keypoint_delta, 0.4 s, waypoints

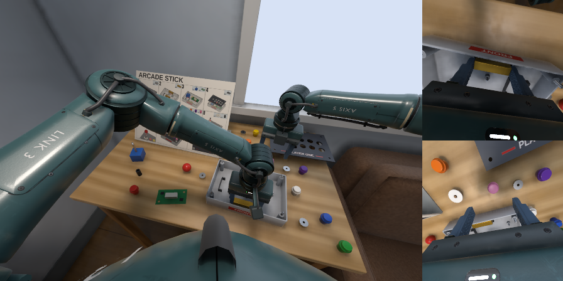R 221 420 381, 0 100 0, 93 0 -37, 77. L 106 487 225, 0 100 0, -95 0 30, 69. Base. Camera 512, 0 69 72, 100 0 0

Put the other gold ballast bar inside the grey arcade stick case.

R500500500 L500501500490500503509499497 B500500500
